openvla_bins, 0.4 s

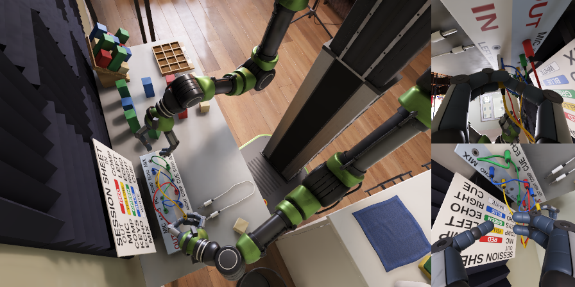R -194 29 811, -21 87 44, 97 25 -4, 28, tips 0 -23 130, 12 22 130, -12 22 131. L -105 247 835, -35 -34 87, -94 6 -35, 0, tips 0 9 129, 12 0 127, -12 -13 131. Base. Camera 1747, 7 -44 -89

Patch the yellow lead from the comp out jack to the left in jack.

128 128 128 128 128 128 56 128 128 128 128 128 128 128 128 128 129 128 128 127 128 128 0 128 129 129 128 127 129 128 127 129 128 128 128
